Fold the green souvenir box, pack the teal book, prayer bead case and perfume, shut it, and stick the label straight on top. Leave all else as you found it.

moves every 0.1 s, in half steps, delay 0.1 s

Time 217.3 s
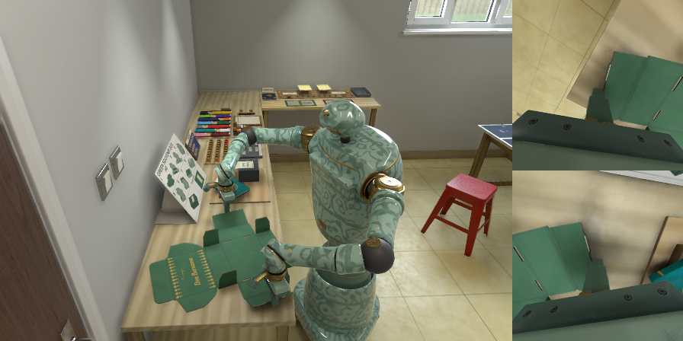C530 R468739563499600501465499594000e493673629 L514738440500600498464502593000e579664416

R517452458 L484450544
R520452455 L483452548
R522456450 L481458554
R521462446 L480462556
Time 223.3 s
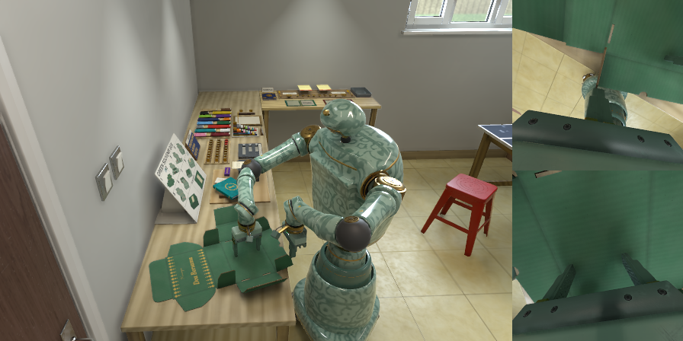C530 R490748507500600499406500465085e495693578 L534732485500600500466500594000e564654425

L453480483
R503522503 L451486481
L449492482
L450498480
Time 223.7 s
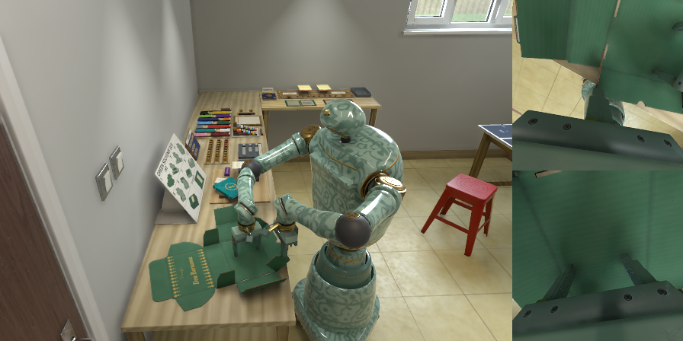C530 R490748507500600499406500465085e495693578 L525727482500600500466500594000e564652425

L453506481
L458512483
L463516486
L468518488
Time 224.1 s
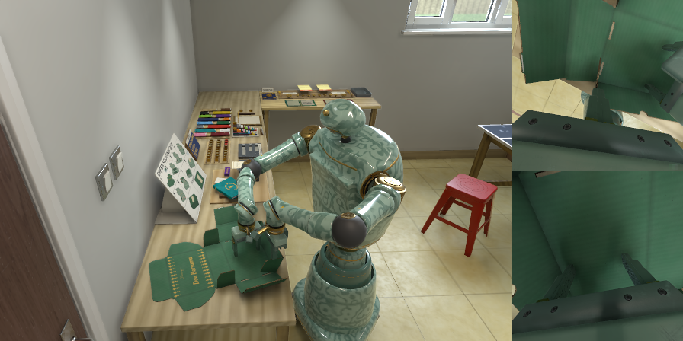C530 R490748507500600499406500465085e495693578 L516728479500600500466500594000e562653427

L475518490
L482516492
L483510493499500498500
L478500491500500500500
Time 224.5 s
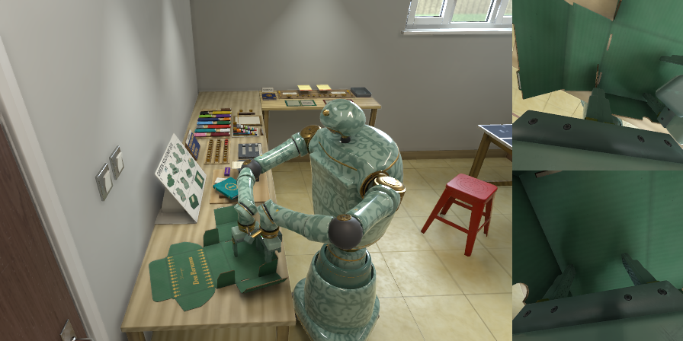C530 R490748507500600499406500465085e495693578 L511730477500600500466500594000e560655428

L448476480497500510500
L416454468493500517500
L397458462492500520500
L390474461491500522500
